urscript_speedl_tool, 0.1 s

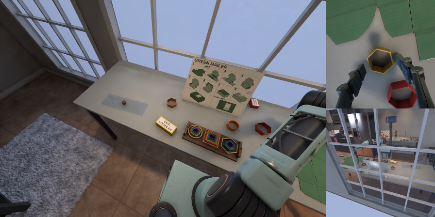R 760 652 306, -1 100 1, -40 0 -92, 74. Base. Camera 710, 0 82 57, 100 0 0

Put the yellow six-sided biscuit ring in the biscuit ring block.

speedl(in_tool([0.010, 0.000, 0.036, 0.00, 0.00, 0.00]), a=5)
rq_move(119)
set_base([0.000, 0.000, 0.00])
